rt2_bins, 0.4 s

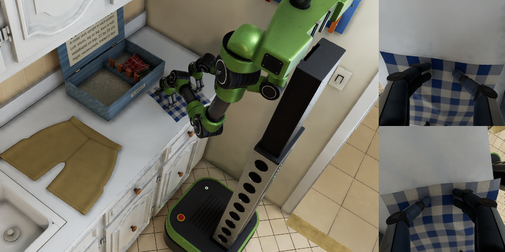R 446 -217 20, -4 -3 -100, -97 24 3, 40, tips 0 -29 146, 12 28 147, -12 28 147. L 482 -19 21, -3 0 -100, 98 -19 -3, 40, tips 0 29 146, 12 -28 147, -12 -28 147. Base. Camera -259 1169 1539, 28 -58 -77, -79 -59 15

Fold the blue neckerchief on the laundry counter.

0 129 128 127 128 128 128 174 128 128 128 128 128 128 128 128 128 128 128 125 128 128 128 174 128 128 128 128 128 128 128 128 128 128 128 128
